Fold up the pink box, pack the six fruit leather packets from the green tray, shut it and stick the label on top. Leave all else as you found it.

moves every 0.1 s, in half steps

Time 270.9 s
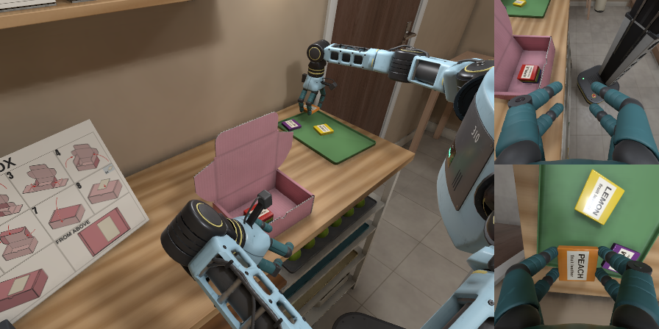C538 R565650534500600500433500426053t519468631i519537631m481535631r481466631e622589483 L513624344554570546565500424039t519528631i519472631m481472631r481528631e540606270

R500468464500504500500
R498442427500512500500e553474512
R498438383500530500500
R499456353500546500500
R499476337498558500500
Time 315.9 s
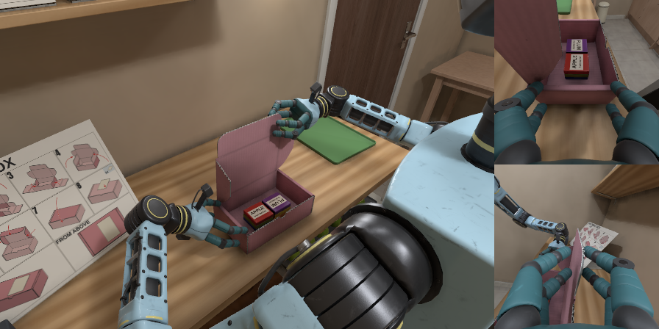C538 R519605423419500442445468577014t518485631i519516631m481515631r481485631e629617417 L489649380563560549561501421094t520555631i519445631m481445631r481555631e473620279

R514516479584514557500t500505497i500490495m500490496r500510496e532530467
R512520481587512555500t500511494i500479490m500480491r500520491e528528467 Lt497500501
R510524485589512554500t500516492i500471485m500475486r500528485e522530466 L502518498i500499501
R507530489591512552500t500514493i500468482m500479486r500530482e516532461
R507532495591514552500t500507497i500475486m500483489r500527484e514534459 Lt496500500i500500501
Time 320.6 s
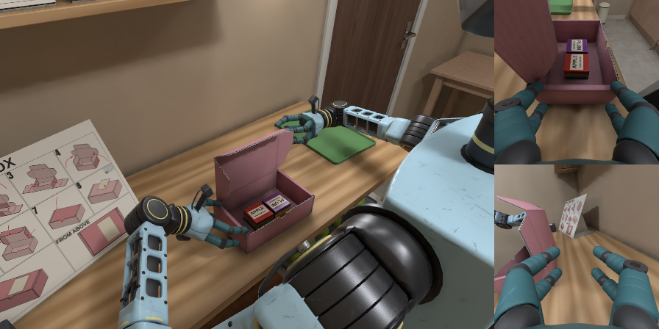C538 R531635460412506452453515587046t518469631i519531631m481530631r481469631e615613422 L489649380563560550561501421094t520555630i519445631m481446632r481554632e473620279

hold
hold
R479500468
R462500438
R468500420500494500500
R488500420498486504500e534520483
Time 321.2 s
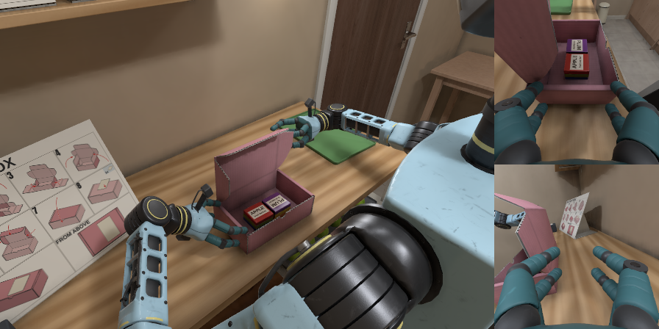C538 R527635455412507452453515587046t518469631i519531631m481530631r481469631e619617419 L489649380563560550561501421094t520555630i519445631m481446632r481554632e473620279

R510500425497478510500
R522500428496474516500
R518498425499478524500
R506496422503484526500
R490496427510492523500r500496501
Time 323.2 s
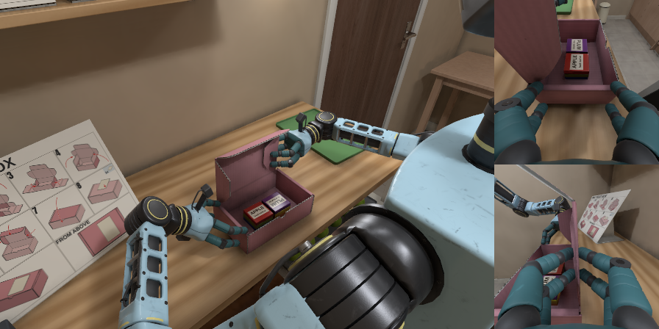C538 R518633426422510438438500578001t518491628i519508628m481509628r481493629e622621415 L489649380563560550562501421094t520555630i519445631m481446632r481554632e473620279

hold
Rt500509496i500486493m500485492r500516491
R494502497t500503499i500495498m500495498r500506498
R496502496t500499500i500501500m500501500r500499500
Rt500497500i500503500m500503500r500497500
R498502496t500495500i500504500m500505500r500495500
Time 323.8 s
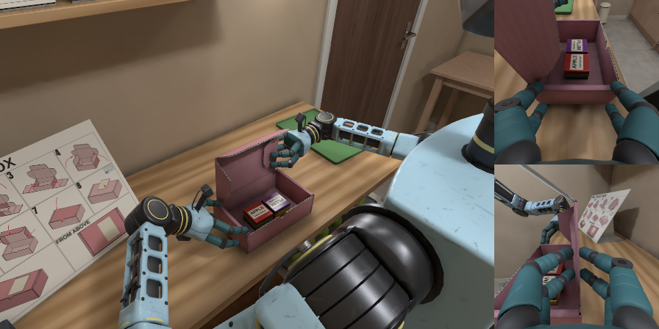C538 R518633426422510438438500579005t518489628i519510628m481512629r481491629e622621415 L489649380562560550562501422094t520555630i519445631m481446632r481554632e473620279

R502500496498500502500t500481502i500519502m500518501r500479501
R506500499495500506500t500477502i500523502m500520502r500475501
R510502501493500507500t500482502i500518502m500514502r500476500
R514502503493500509500i500507501m500506501r500488500
R521504510491500513500r500500501
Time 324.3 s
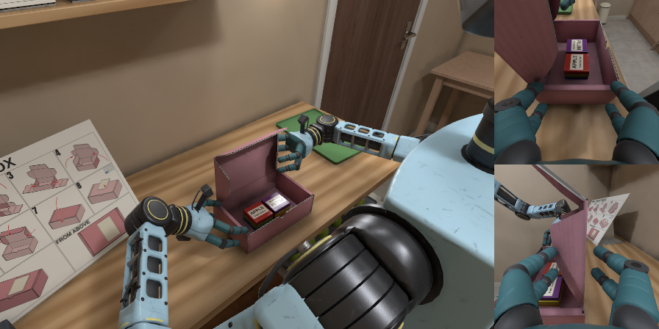C538 R520633426422505438438500578051t518464631i519532631m481530631r481463630e623623414 L489649380562560550562501422094t520555631i519445631m481446632r481554632e474620279

R528502519488500515500r500505501
R539504530489500513500t501501501e508500497
R550502539491500507500t500503500
R566498543505500492500t500506500i500490499m500491499r500509499
R574494540518500478500t500514497i500479495m500480495r500520495
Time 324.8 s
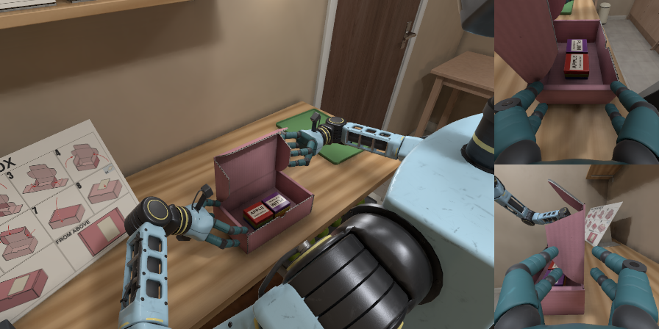C538 R530634433421500438438501579042t518469631i519526631m481526631r481472631e626622414 L489649380562560550562501422094t520555631i519445631m481446632r481554632e474620279

R559494528518500478500t500502500i500502500m500502500r500499500
hold
R512498505505500494500
hold
hold
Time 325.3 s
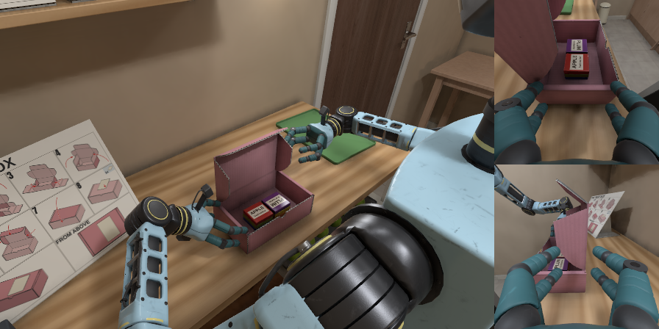C538 R536633435422511439439500579045t519469631i519531631m481530631r481469631e633618416 L489649380562560550562501421094t520555631i519445631m481446632r481554632e474620279

hold
R515458514511498487500t500501500i500499500m500499500r500501500
R528414523521498474500m500499500
R530378525530498463500
R518368518535498457500e523406547
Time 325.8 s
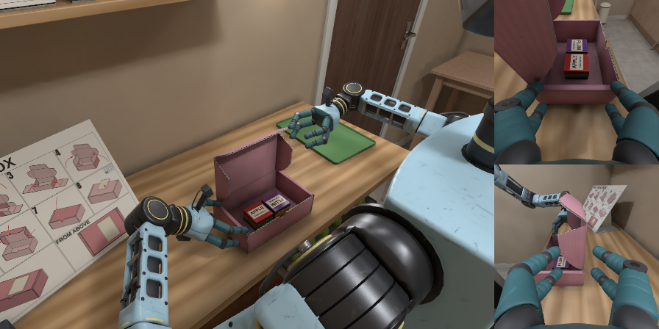C538 R539623438424525440438500578044t519470631i519530631m481530631r481470631e637611420 L489649380562560550562501422094t520555631i519445631m481446632r481554632e474620279

R494364501537500454500
R468368483542500448500
R442382462544500442500
R421400447551500439500
R404422436555502433500
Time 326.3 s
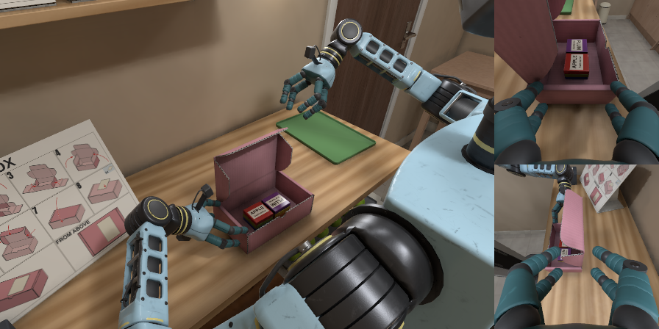C538 R531597433446571455437501577044t519470631i519530631m481530631r481470631e627592430 L489649380562560550562501421094t520555631i519445631m481446632r481554632e473620279

R393440428560502430500
R386464422559502432500
R382488417555502435500e312384454
R380510413550500441500e321384425
R386522418546500447500e334398398
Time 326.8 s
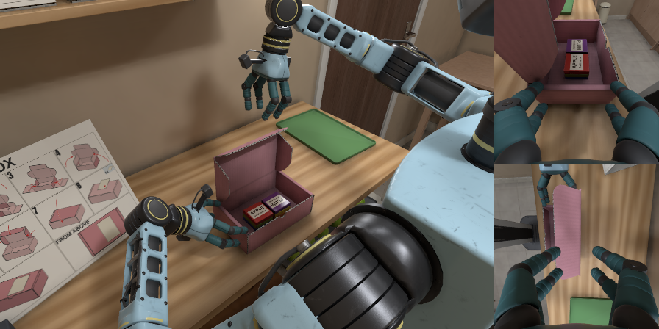C538 R508593418488599488437502578044t519470631i519530631m481530631r481470631e589570426 L489649380562560550562501421094t520555631i519445631m481446632r481554632e474620279

R420520443534500463500e381430411
R457512469e433466445
hold
hold
R500502502500500502500
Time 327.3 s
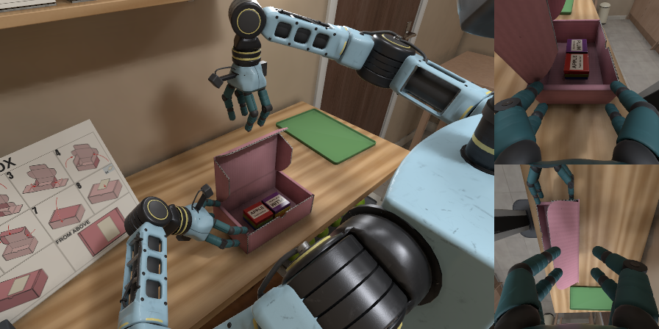C538 R501595413500600500438500578044t519470631i519530631m481530631r481470631e574561415 L489649380562560550562501421094t520555631i519445631m481446632r481554632e474620279

hold
R498514500498500498500
R498534502492500495500
R498552504487500491500
R500562502483500488500
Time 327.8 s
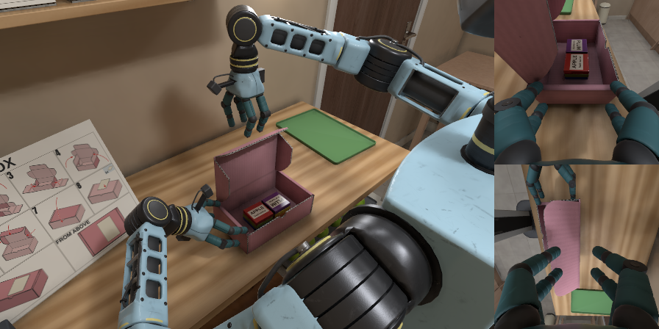C538 R500600412504600496438506578044t519470631i519530631m481530631r481470631e573563415 L489649380562560550562501421094t520555631i519445631m481446632r481554632e474620279

R507560495480500484500
R516552482476500481500
R525546470476500481500
R532544463482500484500e509520511
R532544461489500491500e522512520
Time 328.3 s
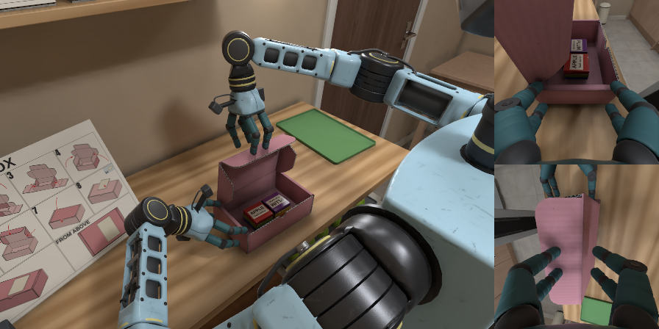C538 R505610407515597481439524576044t519470631i519530631m481530631r481470631e571570414 L488649380562560550562501421094t520555631i519445631m481446632r481554632e474620279

R534544459e529516527
R534546459508500505500e543520535
R534546459522500516500e550518539
R534550461533500528500t500499500e556508540
R532552463541500532500e557506536 Le498500504
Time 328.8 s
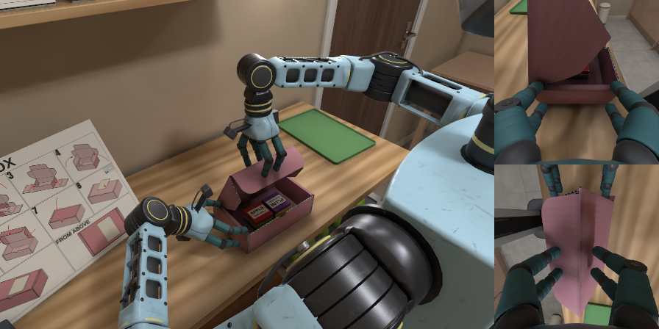C538 R511620399506600493438509578044t519470631i519530631m481530631r481470631e580573421 L489649380563560550562501421094t520555631i519445631m481446632r481554632e474620279

R530556467543500535500
R525560472541500534500
R520562478537498532500e525522515
R514558485533498528500e515526508 Le502504502
R509554489530500525500i500499500m500499500e506522503 Le504504502
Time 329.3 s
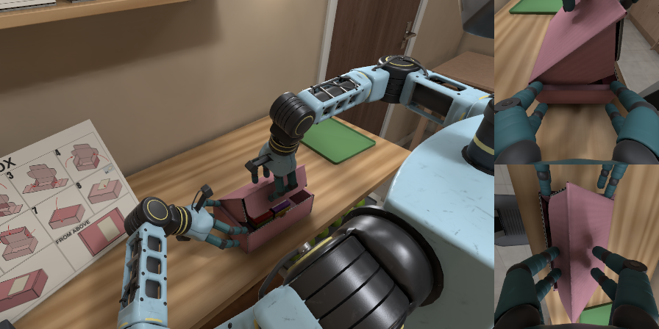C538 R515631394484597521440474575046t519468631i519530631m481530631r481468631e587576426 L489649380563560550562501421094t520554631i519444631m481446632r481554632e473620279

R509548491526500521500t500504499i500493499m500493499r500507499
R509542491524500521500t500506499i500491498m500491498r500510498
R511536489524500521500
R511532489524500519500t500505500i500495499m500495499r500508499
R511528487520500516500t500503500i500497500m500497500r500505500
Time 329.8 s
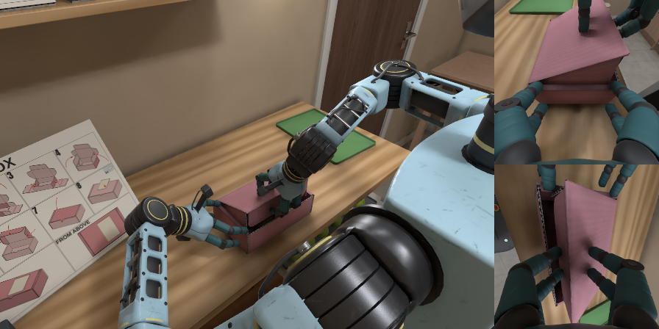C538 R517638391472589535445455570036t519472630i519524630m481524630r481473630e586578425 L489649380563560550562501421094t520554631i519444631m481446632r481554632e474620279

R509522489515500512500t500501500i500499500m500499500r500503500
Ri500500501m500499500r500501500
Rt500499500m500499500r500501500
Ri500499500m500499500r500501500
Ri500499500m500499500r500500501
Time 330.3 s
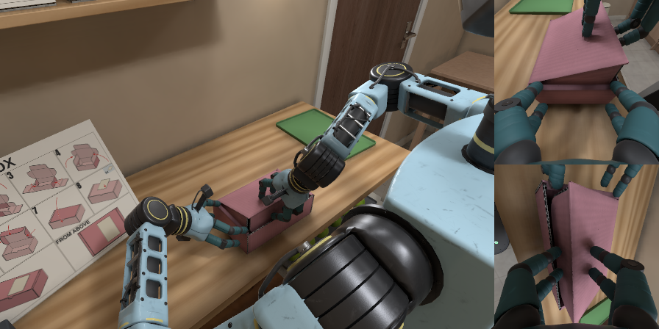C538 R518641390467585541447448567040t519471630i519527631m481526631r481472631e585580424 L489649380563560550562501421094t520555631i519444631m481446632r481554632e473620279

Ri500500499m500499500
Rt500500501m500501500
Rr500501500
Ri500501500
hold
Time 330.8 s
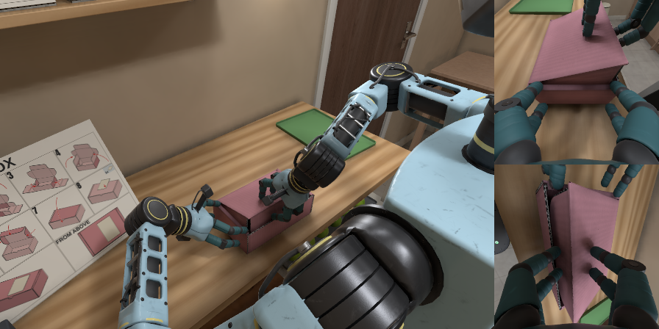C538 R518641390468585541447448567041t519470631i519527630m481527631r481470631e585580424 L489649380563560550562501421094t520555631i519444631m481446632r481554632e474620279

R504502502491500493500
R510504501478500482500
R514510499467500474500 L500508500
R514514497461500470500 L500494500
R511518495463500472500t500499500i500502501m500502500r500499500 L494484495496498502500
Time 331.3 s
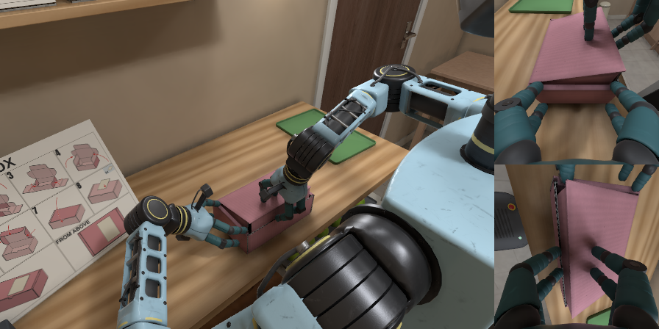C538 R520642389478594527442465573042t519471631i519529631m481529631r481471631e588581426 L488649380562560550562501421094t520555631i519445631m481446632r481554632e473620279

R507518495470500477500 L487478489
R507518495480500484500e502508500 L482474480t500501501i500499500m500498500r500502500
R507520495 L480478476
R507520495 L484484482
R504520496
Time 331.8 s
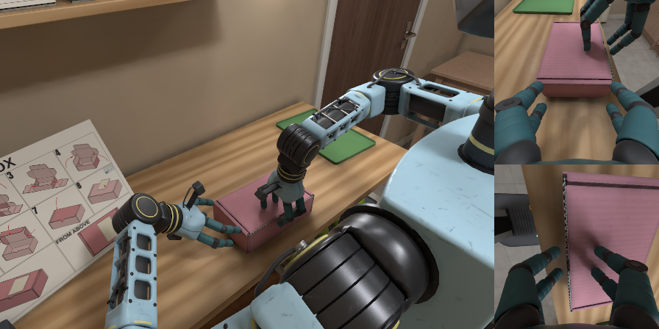C538 R521646388489598514439483577047t519470631i519533632m481530631r481470631e588583426 L484645377562561550563500422094t519556632i519445631m481445632r481555632e472617276

R504516498i500497499 L496496498
hold
Ri500496500
Ri500495500m500499501
hold
Ri500494500
Ri500494500
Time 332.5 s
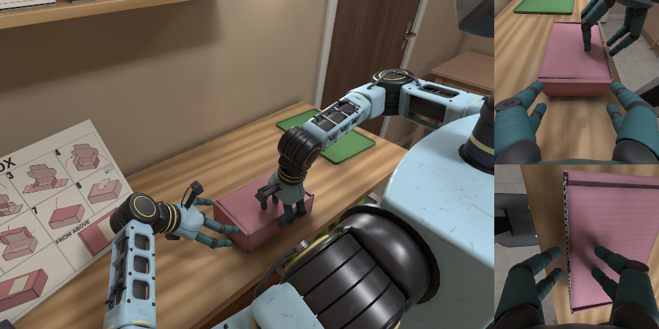C538 R521647388488598515439481577047t519470631i519533631m481530631r481470631e588584426 L484645376562561549562500422094t519556632i519445631m481445632r481555632e472617276

Ri500493500m500499501
L504500500
Ri500492500m500499501
Ri500492499
hold
Ri500491499
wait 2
R504480500 L489466469505496533500t500494500i500508500m500507500r500493500
R504454502t500507500i500490499m500493500r500506500 L476438439510492561500t500490500i500511500m500511500r500489500
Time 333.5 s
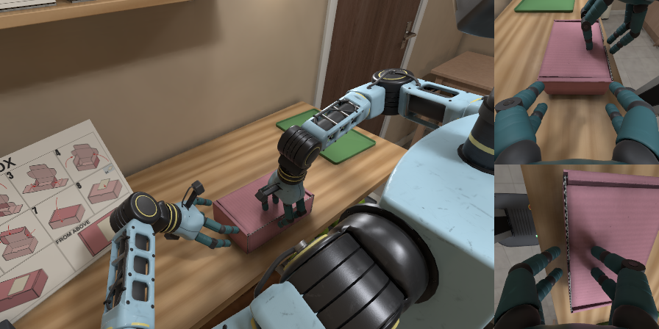C538 R521646388489598514439482577040t519470631i519526631m481530632r481470631e588584426 L482642375556566551563506423087t519552632i519449631m481448632r481552632e471616275

R505440513494498501500t500513500i500487500m500487500r500512500 L472430425511490570500t500490500i500511500m500511500r500489500
R508446521491498505500t500513499i500489500m500487499r500512500 L478446427508490557500t500490499i500511499m500510499r500490499e486372400
R511458533489498509500i500496501m500489500r500512500 L482462438505492545500t500490500i500511500m500510500r500489500e494374421
R511464547485500510500t500506500i500496500m500494500r500505500 L482470446506494539500t500489500i500512500m500511500r500489500e521442432
R516466576476498516500t500502500i500499500m500498500 L469482432506492535500t500488500i500512500m500512500r500488500e569542433
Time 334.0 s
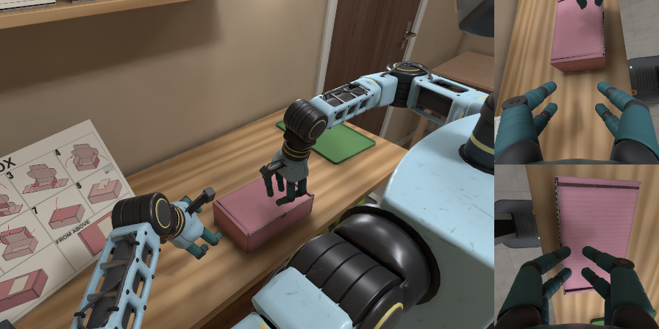C538 R523636394484599506439485578014t519485631i519515631m481515631r481484631e596580429 L476633361524578558560536428053t519535632i519465631m481464631r481536631e469592254

R521464607465498524500t500505498i500490497m500491497r500508497 L449494408507484533500t500488500i500512500m500512500r500488500e612602425
R526462633458496532500t500502499i500496499m500496499r500504499 L428504380505476533500t500488500i500512500m500512500r500488500
R531460648454496535500t500506498i500490496m500489496r500511496 L420510365502472534500t500489500i500511500m500512500r500488500
R532460658452496537500t500499501i500503501m500503501r500498501 L418512361502472534500t500494500i500505500m500506500r500494500
R532462658452496537500i500504502 L418514363502472534500t500496500i500504500m500506500r500495500
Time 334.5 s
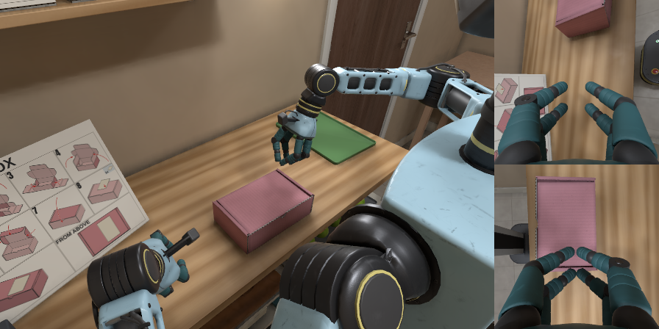C538 R527629418466592479438495579002t519490629i519508629m481507629r481492629e622583432 L463632340499576564560552439024t519520632i519479631m481479631r481521631e496611239

R523472621463498528500 L418514365502472534500t500495498i500506498m500506498r500494498
R515484572480498518500t500499501 L420514365502472534500t500499500i500502500m500503500r500498500
L420512363504472535500e622534507
L420514363504472535500e608536521
L422514363506472535500e590534528
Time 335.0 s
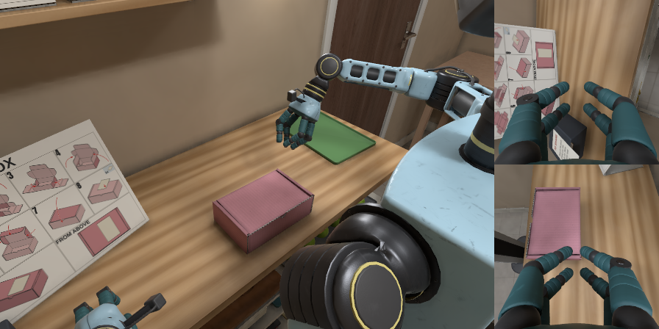C538 R529625433455582464437500578009t519487631i519513631m481513631r481487631e627586431 L443634311466569564554570453020t519518631i519482631m481482631r481518631e523618237

L422514365506472535500
L422514367507472533500
R500498498 L422514367506472535500
L422516367506472535500
L425516369507472533500
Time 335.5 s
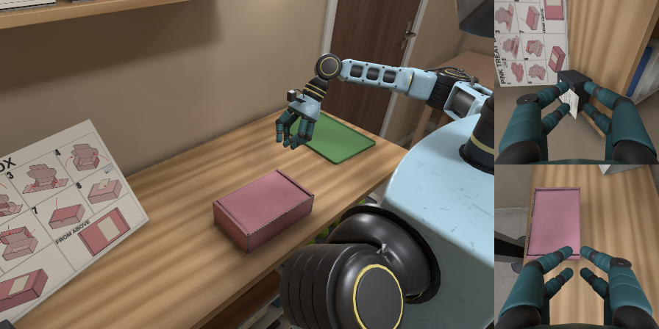C538 R529625433455582464438500578009t519487631i519513631m481513631r481487631e627586431 L426636284440554559542584466020t519518632i519482631m481482631r481519631e533623241

L444514400505478525500
L470510441504486515500
hold
hold
hold
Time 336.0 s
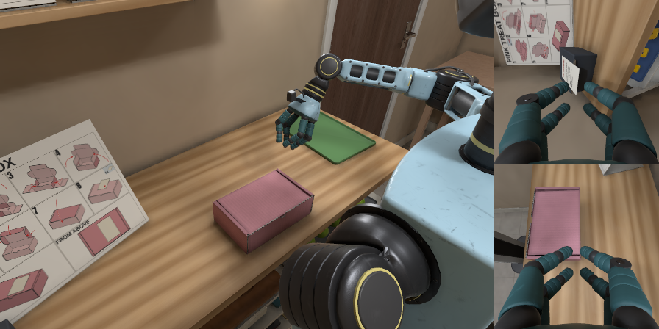C538 R529625433455582464438500578009t519487631i519513631m481513631r481487631e627586431 L420637274431547555537588471020t519518632i519482631m481482631r481519631e533625244

hold
L502502500
hold
R504498498 L500502500
hold
hold
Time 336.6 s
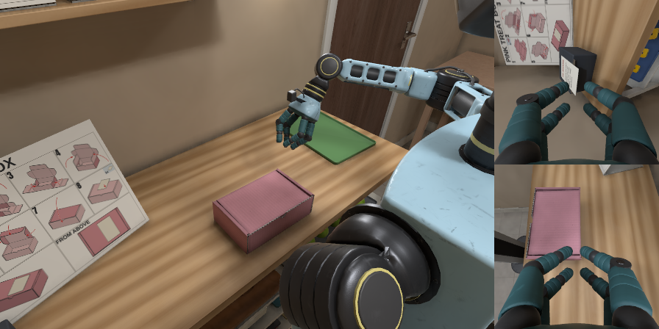C538 R529625433455582464438500578009t519487631i519513631m481513631r481487631e627586431 L420637274431547555537588471020t519518632i519482631m481482631r481519631e533626244

hold
R502500498 L481520506512506515500
L462540514525512529500
L450554521532516538500
L447552525532516538500
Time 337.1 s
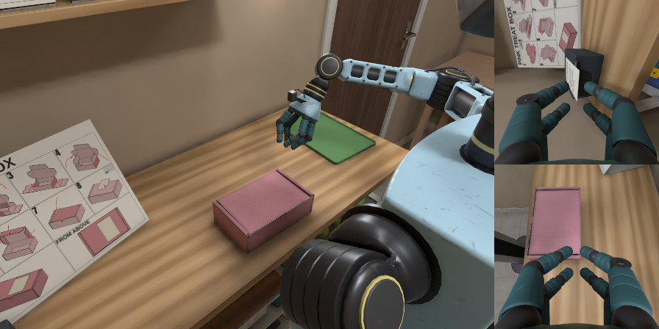C538 R530625433455582464438500578009t519487631i519513631m481513631r481487631e627586431 L415642276429532563525595479020t519518632i519482631m481482631r481518631e529631251

L453536527523510527500
L459520530
L464508532
L471502529t500494500i500505500m500506500r500494500
L480500520
